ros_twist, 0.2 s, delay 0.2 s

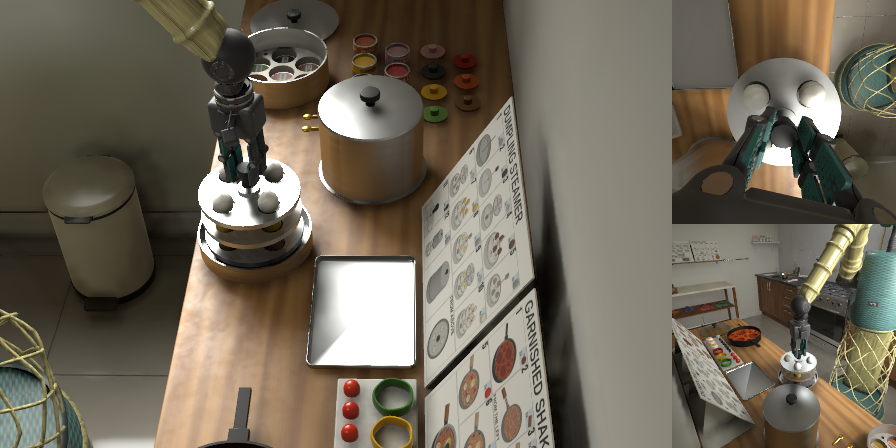R 738 -190 189, 1 0 -100, -82 57 0, 31. Camera 621 -1546 1348, 14 70 -70, 97 -24 -5

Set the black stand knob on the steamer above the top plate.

twist: {linear: {x: 0.000, y: -0.001, z: 0.000}, angular: {x: 0.00, y: -0.03, z: -0.02}}
gripper: {position: 0.046}
